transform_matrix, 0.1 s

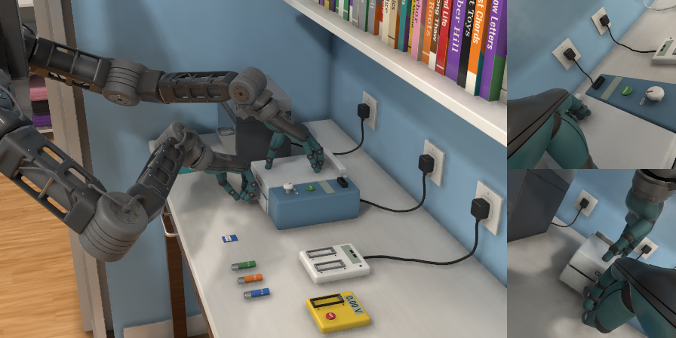R 568 -69 25, 26 1 -97, 97 1 26, 0, tips 15 38 124, 21 54 125, 4 51 123, -12 57 122. L 698 -81 87, 3 -2 -100, -90 44 -3, 96, tips 15 13 123, 21 -106 124, 4 -108 125, -13 -107 122. Base. Camera 233 -1493 796, 23 87 -43, 97 -26 -2
right matrix: -0.009 0.967 0.255 0.568 1.000 0.007 0.011 -0.069 0.009 0.255 -0.967 0.025; gripper: 0.000; thumb: 0.015 0.038 0.124; index: 0.021 0.054 0.125; middle: 0.004 0.051 0.123; ring: -0.012 0.057 0.122
left matrix: -0.443 -0.896 0.026 0.698 -0.896 0.443 -0.018 -0.081 0.005 -0.032 -0.999 0.087; gripper: 0.096; thumb: 0.015 0.013 0.123; index: 0.021 -0.106 0.124; middle: 0.004 -0.108 0.125; ring: -0.013 -0.107 0.122
base: 0.000 0.000 0.000

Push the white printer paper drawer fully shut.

right matrix: -0.009 0.968 0.252 0.568 1.000 0.006 0.010 -0.070 0.008 0.252 -0.968 0.023; gripper: 0.013; thumb: 0.015 0.033 0.124; index: 0.022 0.062 0.126; middle: 0.003 0.067 0.127; ring: -0.012 0.062 0.122
left matrix: -0.441 -0.897 0.021 0.698 -0.898 0.440 -0.017 -0.080 0.006 -0.026 -1.000 0.080; gripper: 0.089; thumb: 0.015 0.004 0.125; middle: 0.004 -0.101 0.127
